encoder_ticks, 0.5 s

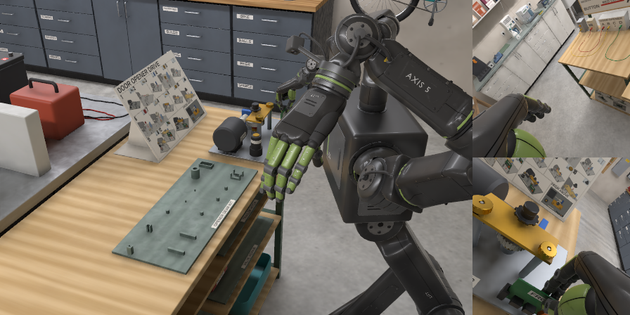R joints 130 140 -96 91 76 -76 -24, 122 -702 86, 2 2 -100, 89 -46 1, 0, tips 14 41 124, 22 53 126, 5 54 125, -10 43 56, -22 42 51. L joints 28 130 20 103 111 -102 53, 269 415 508, 0 1 -100, -77 -64 -1, 96, tips 15 12 123, 21 -106 124, 4 -106 125, -13 -107 122, -28 -104 102. Torso joints 445. Base. Camera 385 1085 939, -3 -86 -51, -100 5 -1
3530,3643,952,3082,2909,1182,1770,0,14,41,124,22,53,126,5,54,125,-10,43,56,-22,42,51,2363,3527,2270,3222,3309,888,2653,96,15,12,123,21,-106,124,4,-106,125,-13,-107,122,-28,-104,102,445,0,0,2048

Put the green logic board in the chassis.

3536,3646,945,3077,2906,1187,1765,0,16,62,116,20,39,120,5,46,121,-10,43,56,-21,41,52,2362,3528,2271,3220,3310,887,2652,96,15,12,123,21,-106,124,4,-106,125,-13,-107,122,-28,-104,102,444,0,0,2048
